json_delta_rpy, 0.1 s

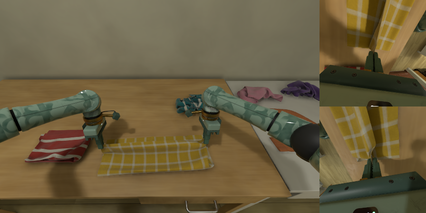R 470 -205 863, -32 -2 -95, 95 4 -32, 3. L 445 255 863, -31 -2 -95, -95 -6 31, 2. Base. Head 0 45. Camera 137 0 1409, 71 0 -71, 0 -100 0

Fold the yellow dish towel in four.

{"right": {"position": {"x": 5.9, "y": -0.1, "z": -7.0}, "grip": 0.06}, "left": {"position": {"x": 6.4, "y": 0.4, "z": -6.0}}}
